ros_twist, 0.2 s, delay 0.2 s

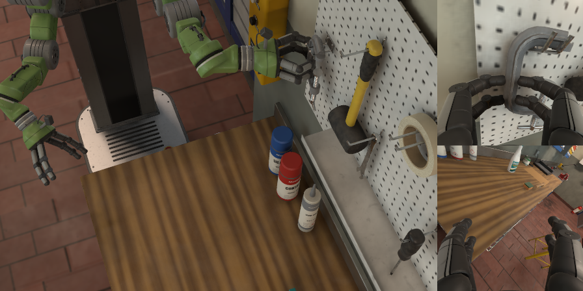R 585 -248 189, 77 39 -51, 62 -67 42, 126, tips 18 -74 147, 18 74 147, -18 74 147, -18 -74 147. L 753 410 583, 30 95 -4, 95 -30 10, 15, tips 18 17 129, 18 -14 130, -18 -16 130, -18 15 130. Camera 1613 -115 1818, -49 16 -86, 34 94 -2

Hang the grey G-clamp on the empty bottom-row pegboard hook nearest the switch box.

right_twist: {linear: {x: 0.000, y: 0.000, z: 0.000}, angular: {x: 0.00, y: 0.00, z: 0.00}}
right_gripper: {position: 0.126}
right_thumb: {thumb_x: 0.000, thumb_y: 0.000, thumb_z: 0.000}
right_index: {index_x: 0.000, index_y: 0.000, index_z: 0.000}
right_middle: {middle_x: 0.000, middle_y: 0.000, middle_z: 0.000}
right_ring: {ring_x: 0.000, ring_y: 0.000, ring_z: 0.000}
left_twist: {linear: {x: 0.000, y: 0.000, z: 0.000}, angular: {x: 0.00, y: 0.00, z: 0.00}}
left_gripper: {position: 0.019}
left_thumb: {thumb_x: 0.000, thumb_y: 0.026, thumb_z: 0.003}
left_index: {index_x: 0.002, index_y: -0.032, index_z: 0.009}
left_middle: {middle_x: 0.003, middle_y: -0.030, middle_z: 0.005}
left_ring: {ring_x: 0.003, ring_y: 0.033, ring_z: 0.006}
